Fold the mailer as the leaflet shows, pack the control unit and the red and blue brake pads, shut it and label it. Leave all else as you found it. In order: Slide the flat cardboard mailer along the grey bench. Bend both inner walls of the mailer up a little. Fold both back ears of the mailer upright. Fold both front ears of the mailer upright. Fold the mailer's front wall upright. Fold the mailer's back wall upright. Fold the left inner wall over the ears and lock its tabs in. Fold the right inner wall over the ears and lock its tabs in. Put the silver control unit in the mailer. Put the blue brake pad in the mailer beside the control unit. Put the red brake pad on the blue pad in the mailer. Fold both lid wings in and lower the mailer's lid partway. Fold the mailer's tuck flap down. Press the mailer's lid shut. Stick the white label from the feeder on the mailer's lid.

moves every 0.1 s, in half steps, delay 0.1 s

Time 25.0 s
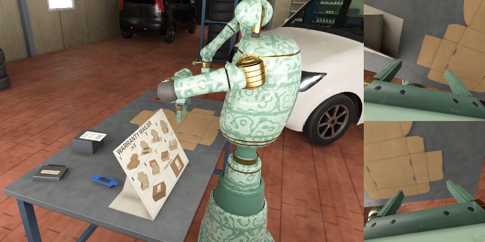C524 R543632690500600500522500598110e594525693 L507642582500600501522499598110e493581511

hold
R500504500 L500504500e495492502
R500518500e501522503 L500518500e487484507
R500536500e500538504 L500536500e484490510
R500548500e496546504 L500548500e486502511
R501548498e496544504 L499548497e486508511
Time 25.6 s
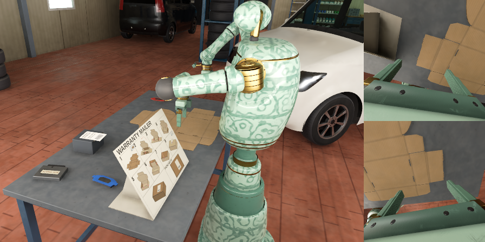C524 R543638690500600500522500598110e594530694 L507648583500600501522499598110e491579513

R501540498e495540502 L501540498e487510509
R501536498e496536500 L501536498e488512510
R500534500e496534500 L500534500e487510512
R500528500e497528496 L500528500e487502512
R502514501e501514494 L500514500e490490511
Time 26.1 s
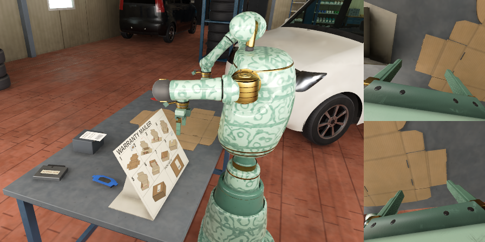C524 R543649690500600500522500598110e593541694 L507659583500600501522499598110e488582516

Le496484509
hold
R501500498 L503498499
hold
hold
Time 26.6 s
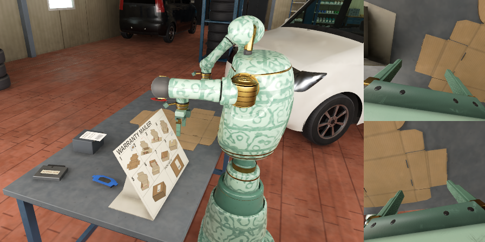C524 R544650690500600500522500598110e593542693 L507660583500600501522499598110e486580518

B498498500
B495495500
B490490499
B485485499
B481481499
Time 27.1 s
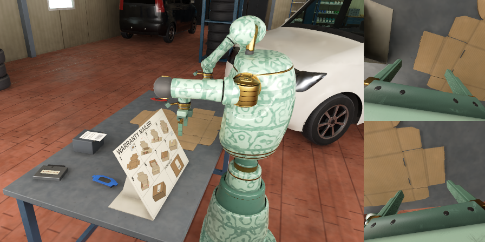C524 R547650692500600500522500598110e596543695 L510660585500600501522499598110e489580519

B478477498
B475474498
B472472498
B470470498
B470470498
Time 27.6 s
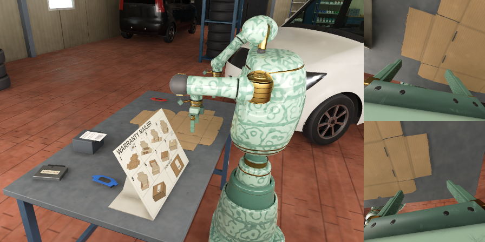C524 R565650703500600500522500597110e613543705 L527660596500600501523499597110e504580530

B470470498
B471471498
B473472498
L501500498 B475475499
B479479499
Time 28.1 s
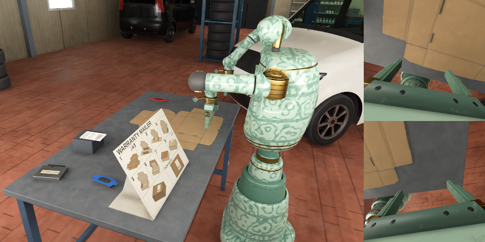C524 R585650715500600500523500597110e633543717 L547660609500600501523499597110e524580543

B483482499
B487486499
B491492499
B496496500
B499495500
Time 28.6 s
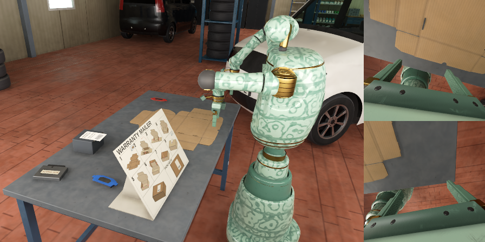C524 R595650721500600499523501597110e644543724 L556660615500600501524500597110e534580550

B499489499
B498481499
B497473499
B497467499
B496462499
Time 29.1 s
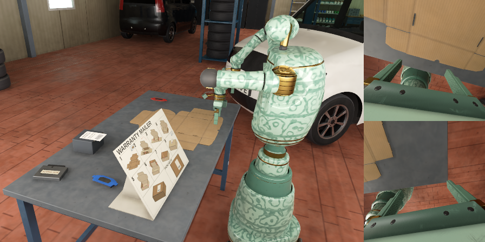C524 R599650731500600500524500597110e648543732 L560660624500600501524499597110e537580558

B495459499
B495458499
B496459499
B496461499
B496466499
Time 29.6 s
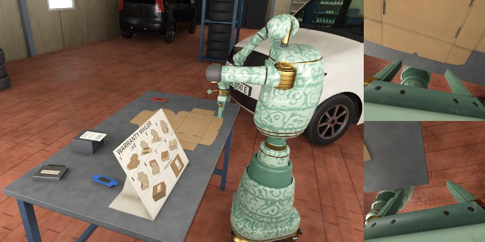C524 R607650752500600499524500597110e656543752 L567660646500600501524499597110e545580579

B497473499
B498480499
B499488499
hold
hold
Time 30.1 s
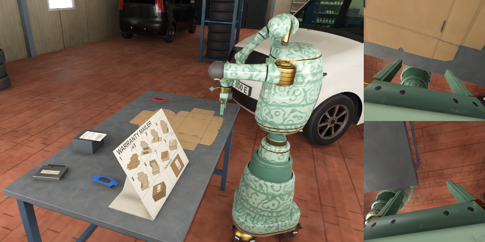C524 R611650763500600499524501597110e661543765 L572660657500600500525500597110e549580592

hold
hold
hold
L456506494500500504500
L410512488503502508500
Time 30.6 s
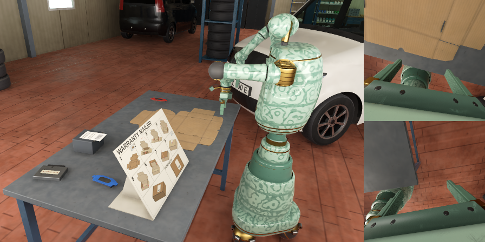C524 R611650763500600499524500597110e661543765 L570660657499600501525499597110e549580592

L395516486504502511500
L395516486503502513500
L396514488503502513500
L396512488504502511500
L396512488504504511500
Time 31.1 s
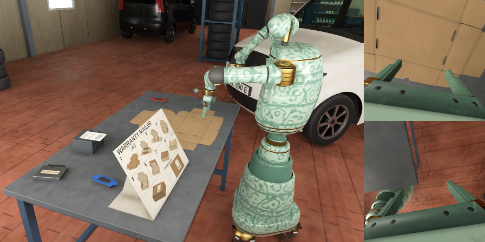C524 R611650763500600500524500597110e661543765 L541664653490599503527500596110e548584585

L398514489503504513500
L408512492502502510500
L423510493503502508500
L445506495503502508500
L464502496
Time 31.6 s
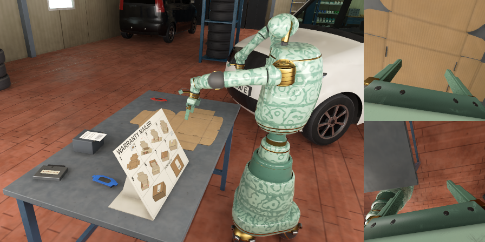C524 R611650763500600500524500597110e661543765 L517668651482598506529500596110e549589584

L483500498
L496500500501500503500
hold
hold
hold
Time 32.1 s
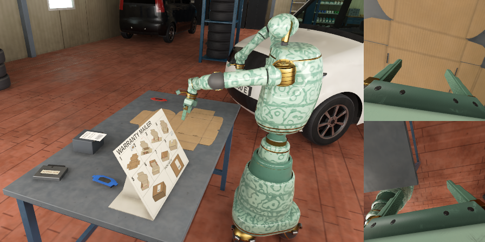C524 R611650763500600500524500597110e661543765 L513668651480598506530500596110e549590584

hold
L502498501
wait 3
L500536500
L498572499
L501568498
L501546498
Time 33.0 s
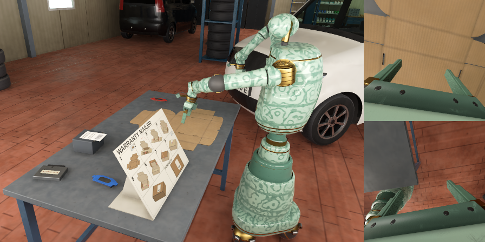C524 R611650763500600500524500597110e661543765 L513676651480598506530500596110e550595586

L501530498
L503520499
L504512502
L506512505
L512512508498498499500
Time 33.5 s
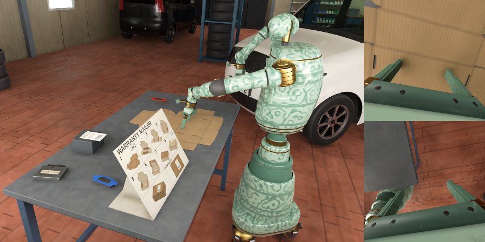C524 R612650763500600500524500597110e661543765 L513683651480598507530499596110e552600587

L516514513
L519514516498498499500
L524512519498496499500
L528512521
L530512524498498499500
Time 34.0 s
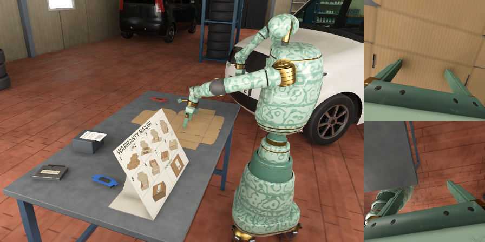C524 R612650763500600500524500597110e661543765 L516683654480598506527499596109e552600589

L533512528498496499500e506500528
L537512530498494499500
L538512532498496499500
L543512535498496499500
L547512537498494499500
